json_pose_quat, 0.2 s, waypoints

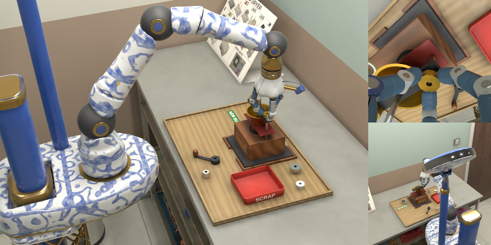R 571 -56 188, 0 12 -99, -93 -37 -5, 19, tips 0 -18 147, 15 9 146, -15 8 147. Base. Camera -11 -1308 1115, 20 80 -57, 96 -28 -6
{"arm": {"position": [0.571, -0.056, 0.188], "rotation": [0.053, -0.826, 0.560, 0.034], "gripper": 0.019, "thumb": [0.000, -0.018, 0.147], "index": [0.015, 0.009, 0.146], "middle": [-0.015, 0.008, 0.147]}, "base": [0.000, 0.000, 0.000]}

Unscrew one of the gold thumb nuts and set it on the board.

{"arm": {"rotation": [0.062, -0.935, 0.349, 0.020], "gripper": 0.004, "thumb": [0.000, -0.008, 0.143], "index": [0.006, 0.003, 0.142], "middle": [-0.002, 0.001, 0.141]}}
